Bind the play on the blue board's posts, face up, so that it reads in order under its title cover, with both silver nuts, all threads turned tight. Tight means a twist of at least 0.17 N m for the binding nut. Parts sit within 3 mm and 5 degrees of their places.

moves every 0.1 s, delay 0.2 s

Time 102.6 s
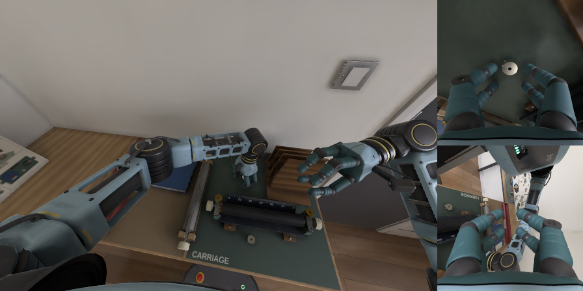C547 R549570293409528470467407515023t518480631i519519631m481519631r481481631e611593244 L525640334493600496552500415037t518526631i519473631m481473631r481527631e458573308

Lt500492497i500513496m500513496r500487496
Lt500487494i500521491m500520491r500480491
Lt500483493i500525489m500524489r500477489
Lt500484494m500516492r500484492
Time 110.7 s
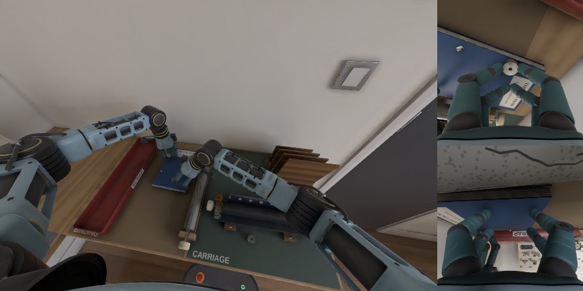C547 R462633335443581515474500403059t519462631i519538631m481538631r481462631e555591283 L446635362508600501495500600019t518518631i519483630m481494627r481507627e401564298

hold
Ri500503500 L500500499
hold
Rt501497500
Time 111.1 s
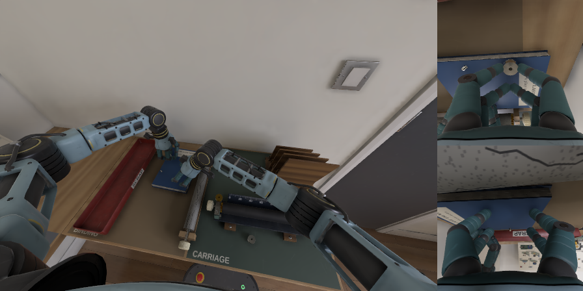C547 R462633335443581515474500403059t519462631i519538631m481538631r481462631e555591283 L445635360508600498527500596019t518518631i519483630m481494627r481507627e401564298

Lt500492498i500512496r500497499
Lt500497500i500504499m500501500r500499500
Lt500501500i500499500m500499500r500501500
Lt500503500i500497500m500497500r500503500
Lt500505499i500495500m500495500r500505500
hold
Lt500502500i500498500m500492501r500506501
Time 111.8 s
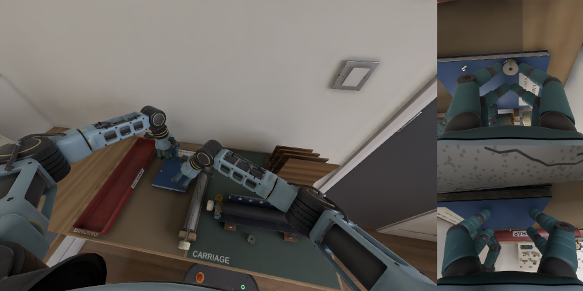C547 R462633335443581515474500403060t519462631i519538631m481538631r481462631e555591283 L445635360508600498527500596024t518521631i519480631m481492627r481509627e401564298

Li500499500m500491502r500508502
L501500500500498500500m500490503r500509503
L501500502500489500500i500499500m500492503r500508503
L501500504500475500500r500506502
